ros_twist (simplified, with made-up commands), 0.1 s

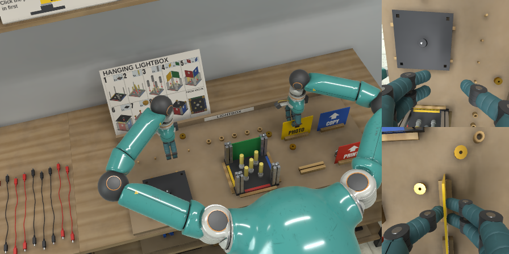R 518 -196 116, 0 0 -100, 100 1 0, 0, tips 0 -9 146, 12 8 148, -12 8 147. L 455 304 207, 0 0 -100, 100 1 0, 40, tips 0 29 146, 12 -28 146, -12 -28 147. Base. Camera -558 350 1549, 63 -8 -77, -22 -97 -8

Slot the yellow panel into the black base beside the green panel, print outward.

right_twist: {linear: {x: 0.000, y: 0.000, z: 0.011}, angular: {x: 0.00, y: 0.00, z: 0.00}}
right_gripper: {position: 0.000}
right_thumb: {thumb_x: 0.000, thumb_y: 0.036, thumb_z: -0.012}
right_index: {index_x: 0.000, index_y: -0.030, index_z: -0.007}
right_middle: {middle_x: 0.000, middle_y: 0.000, middle_z: 0.000}
left_twist: {linear: {x: 0.000, y: 0.000, z: 0.000}, angular: {x: 0.00, y: 0.00, z: 0.00}}
left_gripper: {position: 0.040}
left_thumb: {thumb_x: 0.000, thumb_y: 0.000, thumb_z: 0.000}
left_index: {index_x: 0.000, index_y: 0.000, index_z: 0.000}
left_middle: {middle_x: 0.000, middle_y: 0.000, middle_z: 0.000}
cmd_vel: {linear: {x: 0.000, y: 0.000}, angular: {z: 0.00}}
